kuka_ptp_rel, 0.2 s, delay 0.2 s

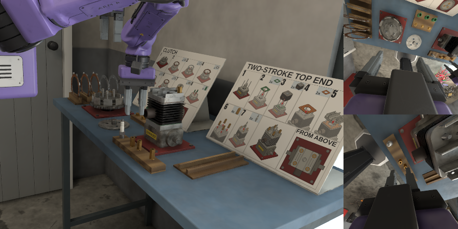R joints 121 43 55 125 -55 -80 28, 395 -136 128, -1 0 -100, 93 -38 0, 28. L joints 155 28 30 100 -12 -87 58, 488 204 304, 0 0 -100, 0 -100 0, 94. Torso joints 782. Base. Camera -61 -867 371, 61 75 -28, 79 -61 8

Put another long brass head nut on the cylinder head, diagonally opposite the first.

R: PTP_REL {A1 -0.77, A2 -0.42, A3 -0.96, A4 0.16, A5 -2.37, A6 1.37, A7 -0.02}
